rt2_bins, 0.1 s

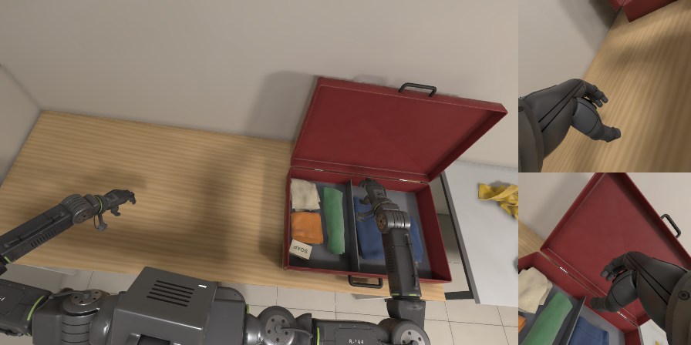R 507 -528 1123, 30 -1 -95, 95 0 30, 41, tips 13 13 104, 18 66 105, 4 66 105, -11 67 102, -23 68 92. L 419 312 958, 0 0 -100, -82 57 0, 50, tips 12 -8 105, 18 -70 105, 3 -70 105, -11 -71 102, -23 -73 92. Base. Camera 112 -88 1965, 45 -7 -89, 7 -99 12

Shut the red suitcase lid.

0 124 129 136 129 124 128 126 128 128 128 128 128 128 128 128 128 128 128 128 128 128 128 128 128 128 128 128 128 97 128 128 128 128 128 128 128 128 128 128 128 128 128 128 128 128 128 128
